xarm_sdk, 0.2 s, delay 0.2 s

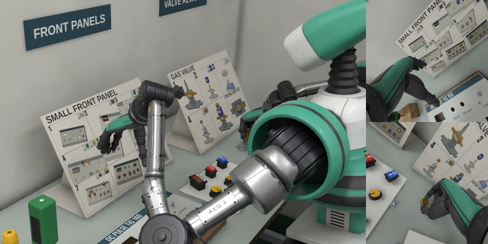R 428 -301 65, -1 0 -100, 100 8 -1, 10, tips 15 29 124, 15 63 125, 7 45 63, -10 41 57, -22 41 51. L 469 249 210, 0 0 -100, -100 0 0, 96, tips 15 12 123, 21 -106 124, 4 -106 125, -13 -107 122, -28 -104 102. Base. Camera -283 1006 779, 56 -72 -41, -78 -62 4
right.set_servo_cartesian([428.4, -300.7, 65.2, -179.4, -0.1, 94.3])
right.set_gripper_position(89)
right.move_thumb(15.4, 29.1, 123.6)
right.move_index(15.2, 63.3, 124.6)
right.move_middle(6.8, 45.2, 62.6)
right.move_ring(-10.1, 41.5, 56.6)
right.move_little(-21.6, 41.4, 51.1)
left.set_servo_cartesian([468.8, 249.3, 210.1, 180.0, 0.0, -90.0])
left.set_gripper_position(850)
left.move_thumb(15.0, 12.0, 123.1)
left.move_index(21.1, -105.7, 124.2)
left.move_middle(4.0, -106.2, 125.3)
left.move_ring(-12.6, -106.9, 121.5)
left.move_little(-28.2, -104.4, 102.2)
base.move(0.0, 0.0, 0.0)

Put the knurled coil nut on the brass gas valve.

right.set_servo_cartesian([460.4, -350.2, 136.2, -179.6, -0.1, 90.5])
right.set_gripper_position(0)
right.move_thumb(16.4, 46.4, 118.1)
right.move_index(18.5, 45.8, 118.7)
right.move_middle(6.8, 45.3, 62.4)
right.move_ring(-10.0, 43.4, 55.7)
right.move_little(-21.0, 40.7, 51.5)
left.set_servo_cartesian([468.9, 249.4, 210.0, 180.0, 0.0, -90.0])
base.move(0.0, 0.1, 0.0)
